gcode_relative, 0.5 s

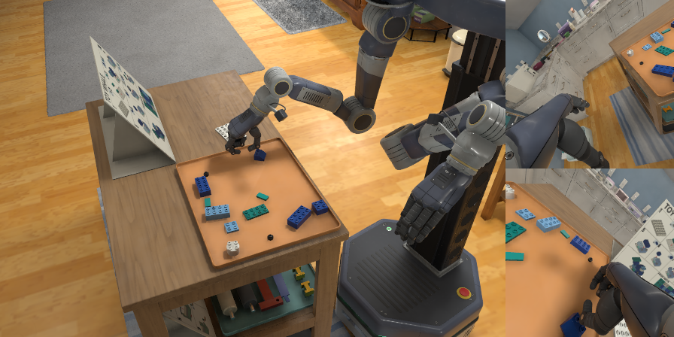R 484 -317 40, 0 -1 -100, 97 -26 0, 11, tips 17 28 107, 18 65 108, 6 43 74, -10 40 66, -21 39 59. L 382 238 180, 0 0 -100, -100 0 0, 96, tips 15 12 123, 21 -106 124, 4 -106 125, -13 -107 122, -28 -104 102. Camera 1009 638 920, -38 -65 -65, -84 53 -5

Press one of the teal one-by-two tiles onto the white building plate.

T1 G91 G1 X30.2 Y113.1 Z1.6 A0.1 B-0.3 C20.9 S10.6
T1 M100 (ring) 0.0 1.1 0.0
T2 G91 G1 X-0.1 Y0.3 Z-0.1
